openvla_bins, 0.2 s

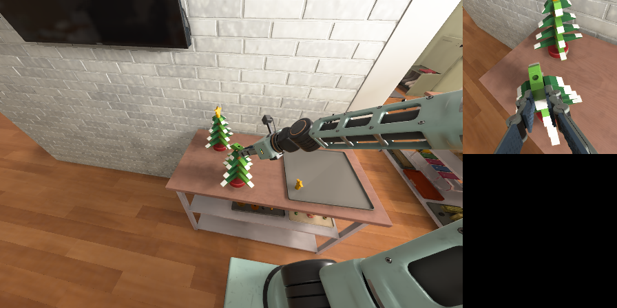R 58 -11 638, -48 13 87, 73 -49 48, 20. Base. Camera 687, 0 -71 -71

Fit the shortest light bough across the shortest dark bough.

128 131 130 128 128 128 2 128 128 128
